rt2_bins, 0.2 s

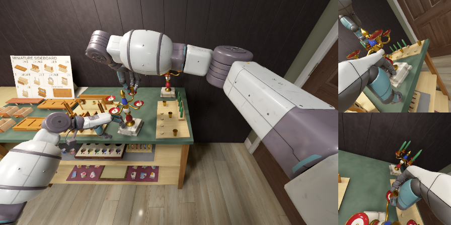R 856 -97 227, 1 2 -100, 57 -82 -1, 13, tips 21 41 153, 34 75 154, 9 75 154. L 770 40 43, 13 -34 -93, -30 88 -36, 61, tips 22 -17 153, 30 -99 155, 6 -99 155. Base. Head -24 40. Camera 218 -35 559, 70 -32 -64, -41 -91 0

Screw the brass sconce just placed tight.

0 128 128 128 127 128 81 254 128 128 128 128 128 128 128 128 128 128 128 128 128 128 128 156 128 128 128 128 128 128 128 128 128 128 128 128 128 128
